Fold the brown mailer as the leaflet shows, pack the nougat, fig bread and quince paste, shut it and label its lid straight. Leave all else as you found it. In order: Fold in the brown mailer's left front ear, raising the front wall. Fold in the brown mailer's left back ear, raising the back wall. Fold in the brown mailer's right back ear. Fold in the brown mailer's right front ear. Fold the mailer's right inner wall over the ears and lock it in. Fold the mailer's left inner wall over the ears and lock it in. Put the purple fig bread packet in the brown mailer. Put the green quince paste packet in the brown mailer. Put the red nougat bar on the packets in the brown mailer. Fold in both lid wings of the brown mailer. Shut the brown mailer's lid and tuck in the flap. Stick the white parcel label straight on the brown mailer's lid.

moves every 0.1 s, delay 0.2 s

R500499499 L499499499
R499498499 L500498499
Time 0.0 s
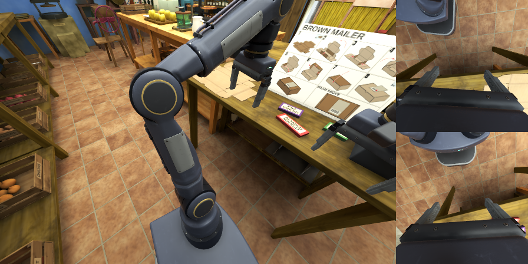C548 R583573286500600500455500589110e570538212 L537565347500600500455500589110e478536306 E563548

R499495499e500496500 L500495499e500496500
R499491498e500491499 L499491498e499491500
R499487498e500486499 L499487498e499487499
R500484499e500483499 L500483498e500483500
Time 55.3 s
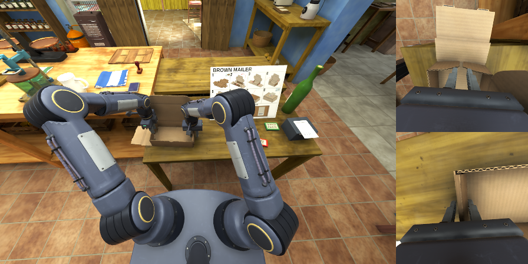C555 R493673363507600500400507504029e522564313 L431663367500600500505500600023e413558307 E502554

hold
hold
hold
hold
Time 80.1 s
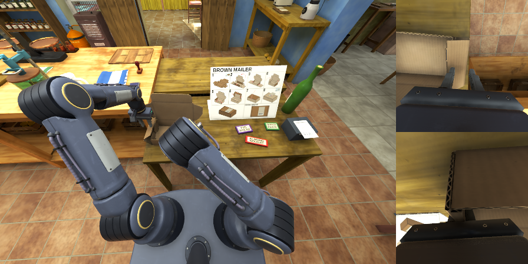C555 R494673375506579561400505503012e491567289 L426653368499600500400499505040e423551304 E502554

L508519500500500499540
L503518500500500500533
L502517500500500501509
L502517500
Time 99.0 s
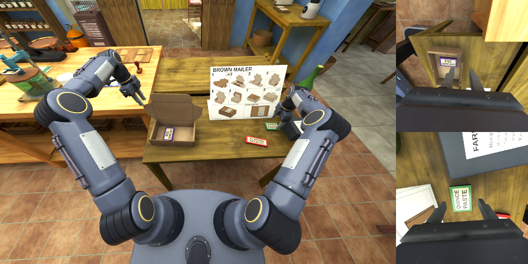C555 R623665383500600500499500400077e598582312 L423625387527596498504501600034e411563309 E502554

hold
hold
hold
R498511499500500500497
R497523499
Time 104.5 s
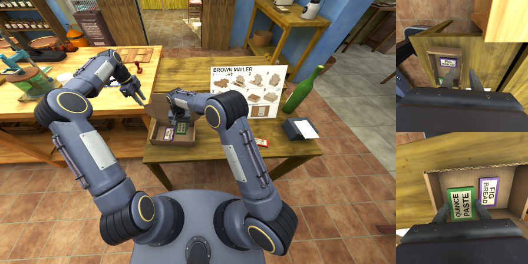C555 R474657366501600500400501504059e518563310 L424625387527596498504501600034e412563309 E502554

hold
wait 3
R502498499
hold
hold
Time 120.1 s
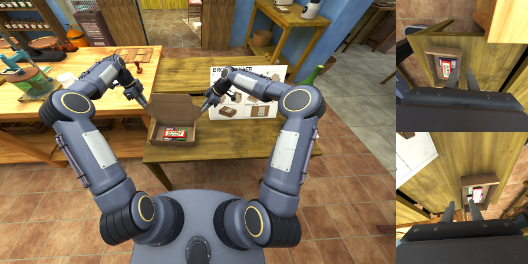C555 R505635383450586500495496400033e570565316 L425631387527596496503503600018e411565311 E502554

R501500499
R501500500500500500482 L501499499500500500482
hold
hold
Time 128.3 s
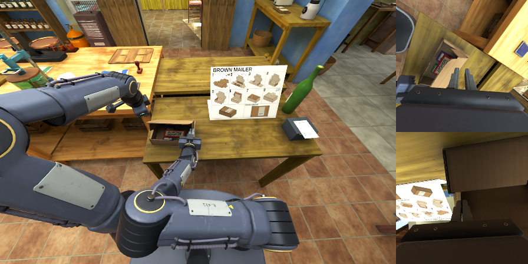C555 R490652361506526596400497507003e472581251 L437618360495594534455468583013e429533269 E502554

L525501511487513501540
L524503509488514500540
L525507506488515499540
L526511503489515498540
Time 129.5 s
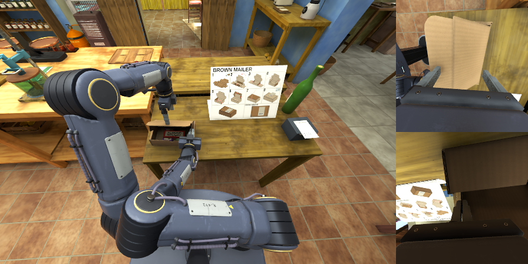C555 R490652360505526597400497506003e472581251 L462630365500599488505512599103e444543301 E502554

L500520497493500501500
L500520499493499500497
L500519502494499500500
L501518505494500501494e509517518
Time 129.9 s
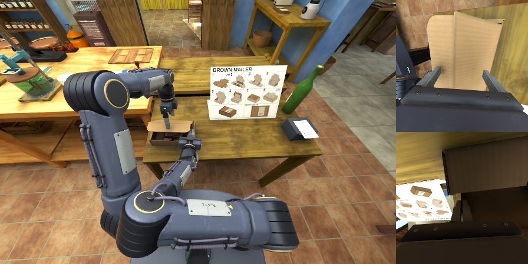C555 R490652360505525597400497506003e472582251 L462638362499597476505524597103e446548307 E502554

L501516506494500501500e510519519
L501514506494500501500
L501509503497500500500
L500504501500500500500
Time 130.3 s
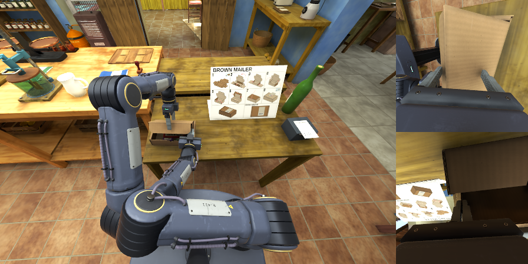C555 R490652360505525597400497506003e472582251 L462645364499593465504535593095e449556316 E502554

hold
hold
R501499499499501500511
L500503500
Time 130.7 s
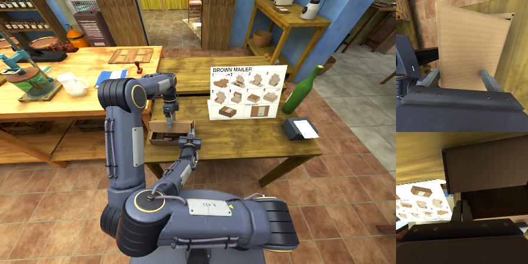C555 R490652361505526597400497506003e472581251 L462646365499592461505539592095e450559318 E502554

hold
hold
hold
hold
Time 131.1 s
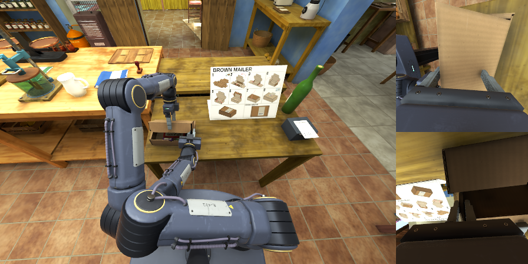C555 R490652361506526596400497507014e472581251 L462646365499592461505539592095e450559318 E502554

Re502496504
Re505490510
Re507486515
R501499494e506488508
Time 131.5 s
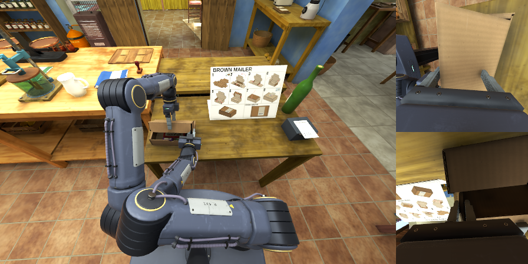C555 R490652361506526596400497507013e473580251 L462646365499592461505539592095e450559318 E502554

R501499485e504492495
R500498477 L500503499501499500493
R500498473e503494481 L499503497
R503498477e506489491 L499506496503498501500
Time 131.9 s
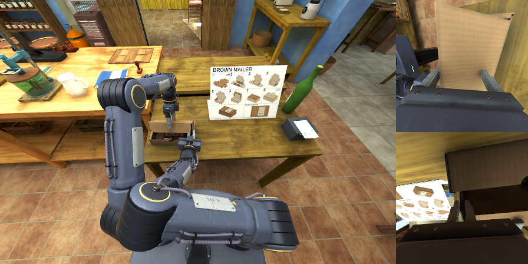C555 R490652356506527596400497507014e475575253 L462646365499592461505539592095e449559318 E502554

R507499484e506489501 L499509494508499501500
R517498489e505492505 L499512492512499500500
R528497493 L499513492513499500500
R536493493500500500521 L499513493512499500500
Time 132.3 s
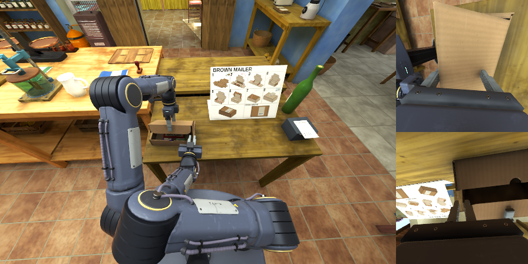C555 R492651348506526596400497507014e477572249 L462649364500596471504529596091e448555315 E502554

R543484490 L499513494512499500500
R535484490 L499513495512499500500
R518491494 L499513495512499500500
L499510496507499501517
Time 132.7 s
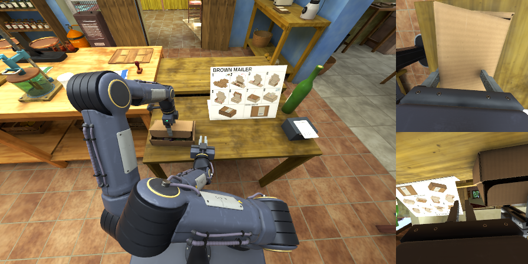C555 R508647344506527596400497507014e480566253 L462653362501600492504508600091e446548307 E502554

R500499500 L499504496500499501500
L499503494496499501500
L499505491
L499508489
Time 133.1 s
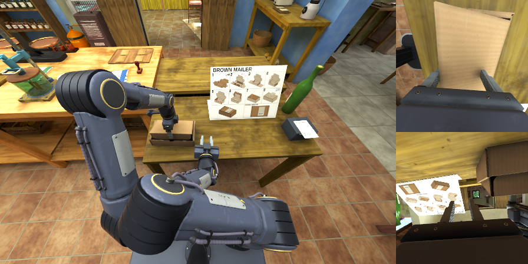C555 R510646344506527596400497507035e482564254 L462655361501600502504498600090e446545303 E502554

L499511489495499501500
L499514491
L499513498496499500500
L499510499
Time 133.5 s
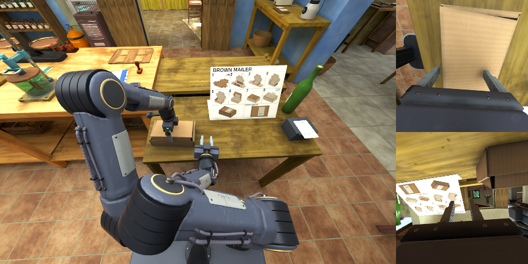C555 R510646344506526596400497507035e482564254 L462658359500600500504500600107e446545304 E502554

hold
L499504499
hold
hold
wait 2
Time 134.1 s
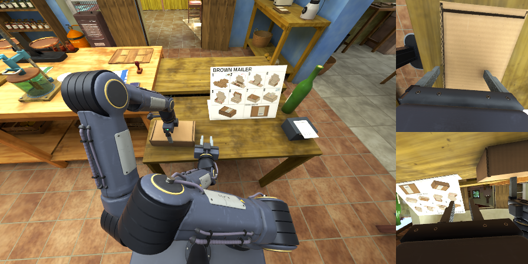C555 R510646344506526596400497507035e482564254 L462660359501600499504501600107e446547306 E502554

R500500500
R500500501
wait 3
R521497504500501506500 L499484502501499500460
R541495509500502512500 L497466507505499500460
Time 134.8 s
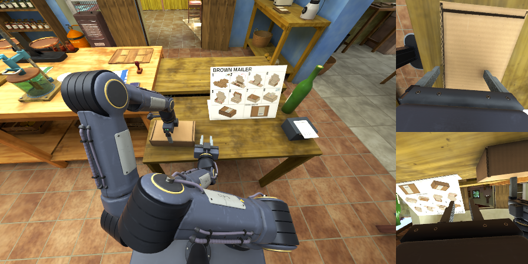C555 R510646344506526596400497507035e482564255 L462660359501600499504501600107e446546306 E502554

R549494511500503514500 L496464520508500500460
R549494510500503514500 L494472532509500500500
R549494510499503514500 L491477539509499500460
R548494510499503513500e544489550 L492480538508499500460
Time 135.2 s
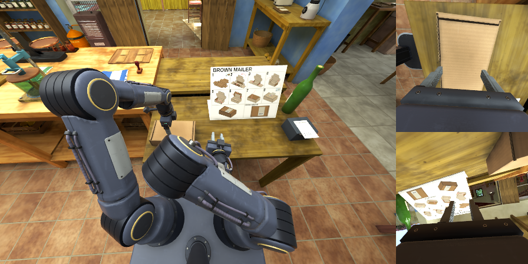C555 R527644348505528596403481511035e488560271 L460648365501600508503492600086e444543300 E502554

R547494510500502513500e548491544 L496487523506500500460
R548494509500502514500e555491539 L499495507503500500460
R549495506500503514500e558492533 L500498499501500500460
R549497502499503514500e558495526 L500499499500500500460
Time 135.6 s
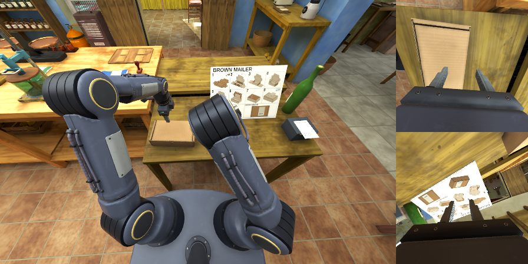C555 R548641353503530595409461515035e508554293 L457641377501598518502482598065e443544301 E502554

R549499497499503514500e558497521 L500500499500500500460
R548501493500503513500e556500516 L501500499500500501471
R549501491500503514500e556502512
R548501491499502514500e551503507
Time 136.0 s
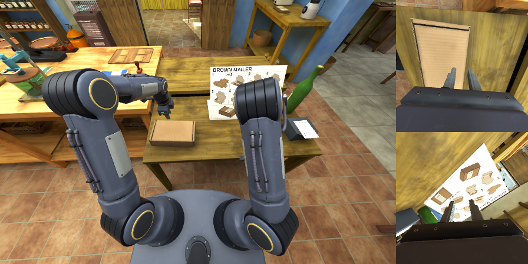C555 R569640354501531595420443520035e533552305 L457641377501598518502482598028e442544301 E502554

R549501491499502513500e548504504
R548501491499503513500e544507501
R548500491500503514500e542507500
R549501491500503514500e540509499
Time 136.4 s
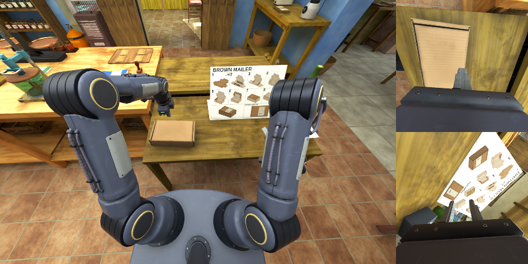C555 R590641350498532595434428523035e556553309 L457641377500598518503482598000e442544301 E502554

R548501491499503513500e536511498
R548501491499503513500e534512498
R548500491500503514500e534514498
R547501491500503514500e532516497
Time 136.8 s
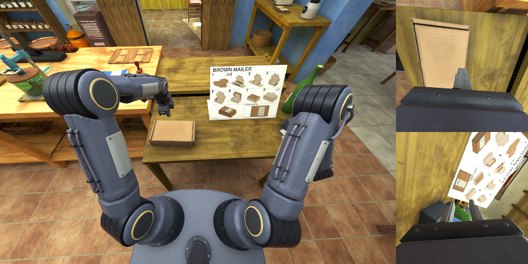C555 R612642347496532595452416526035e573557308 L457641377500598518503482598000e442544301 E502554

R548500491499503513500e531517496
R547500491499503513500e530518495 L499499499
R547500491500503513500e531520494
R547501492500503513500e530521492
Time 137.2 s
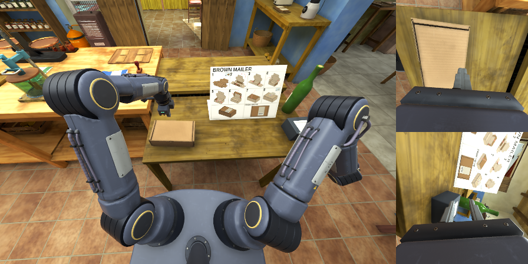C555 R633642343493532594471409529035e588563307 L457641377500598518503482598000e442544301 E502554

R548500492499504514500e530522490
R545500491499503513500e528522490
R527499494500502508500
hold
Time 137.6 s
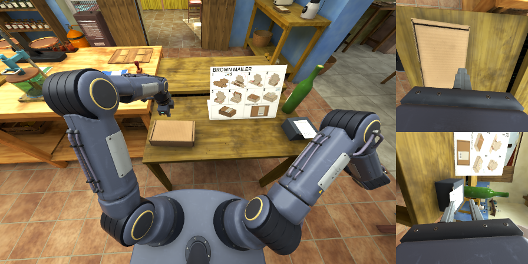C555 R654643340490532594492405531035e601572303 L457641377500598518503482598000e442544301 E502554

R499498500
hold
R499499499
hold
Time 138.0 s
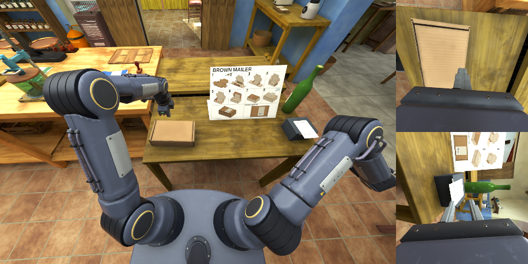C555 R659643339490531595497405531035e606576301 L457641377500598518503482598000e442544301 E502554

R498499499 L498499499
R497499499
hold
hold
